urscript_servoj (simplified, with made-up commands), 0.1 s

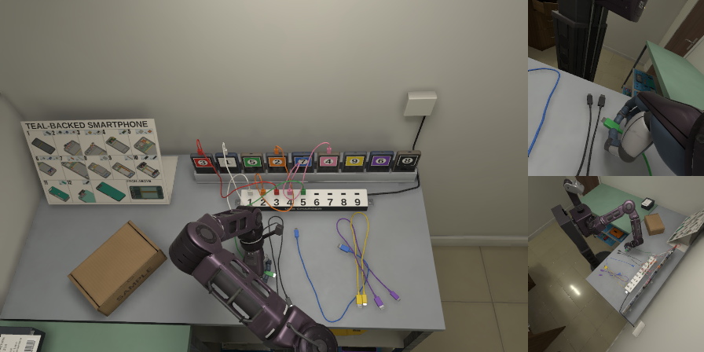R joints 114 16 129 109 49 70 -1, 242 -367 45, -29 -9 -95, -6 100 -8, 3, tips 15 27 90, 15 49 92, 6 38 53, -8 36 47, -18 35 43. Torso joints 647. Base. Camera 39 -13 1240, 22 -47 -85, -95 -30 -8
servoj([1.9976, 0.2807, 2.2493, 1.8943, 0.8488, 1.2232, -0.0120])
rq_move(245)
set_thumb([0.015, 0.027, 0.090])
set_index([0.015, 0.049, 0.092])
set_middle([0.006, 0.038, 0.053])
set_ring([-0.008, 0.036, 0.047])
set_little([-0.018, 0.035, 0.043])
set_torso([0.647])
set_base([0.000, 0.000, 0.0000])

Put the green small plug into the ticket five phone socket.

servoj([2.1505, 0.3187, 2.1592, 1.9375, 0.9441, 1.1515, -0.0513])
rq_move(254)
set_thumb([0.016, 0.033, 0.088])
set_index([0.016, 0.044, 0.089])
set_little([-0.018, 0.034, 0.043])
set_base([0.000, 0.000, -0.0003])
